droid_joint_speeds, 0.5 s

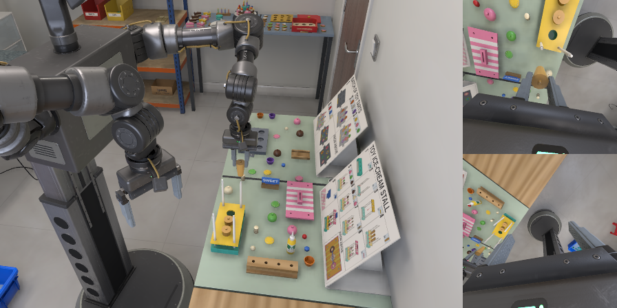R joints 139 36 -126 129 -62 27 -154, 415 -260 436, 0 0 -100, -47 -88 0, 110. L joints 95 27 -112 113 -70 -4 95, 463 191 215, 0 0 -100, -98 -18 0, 30. Torso joints 857. Base. Camera 768 -727 1019, -27 74 -62, 94 33 -2

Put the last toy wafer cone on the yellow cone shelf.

[0.00, 0.00, 0.00, 0.00, 0.00, 0.00, 0.00, 0.00, 0.15, -0.36, -0.03, -0.03, 0.08, 0.16, 0.32, 1.00, -0.001, 0.000, 0.000, 0.000]
